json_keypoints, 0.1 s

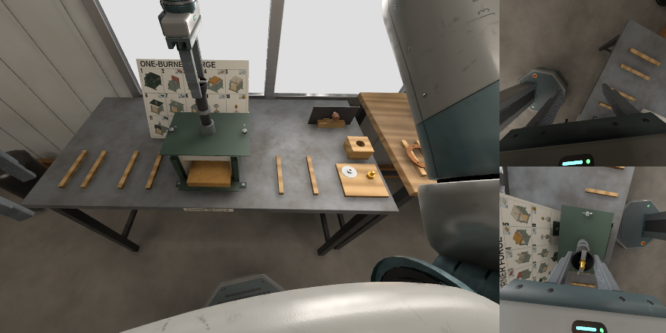R 624 30 1061, 1 0 -100, -98 21 -1, 51. L 412 414 986, 0 0 -100, 94 35 0, 96. Base. Camera 127 -11 1349, 59 -12 -80, -19 -98 0
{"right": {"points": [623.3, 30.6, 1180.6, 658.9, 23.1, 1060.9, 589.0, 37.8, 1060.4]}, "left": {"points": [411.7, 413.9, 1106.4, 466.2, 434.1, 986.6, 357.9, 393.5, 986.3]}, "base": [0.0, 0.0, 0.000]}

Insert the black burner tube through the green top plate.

{"right": {"points": [623.3, 29.8, 1148.6, 654.0, 23.4, 1028.7, 593.8, 36.1, 1028.4]}, "left": {"points": [412.1, 413.7, 1106.4, 466.6, 433.8, 986.5, 358.3, 393.3, 986.2]}, "base": [-0.1, -0.1, 0.000]}
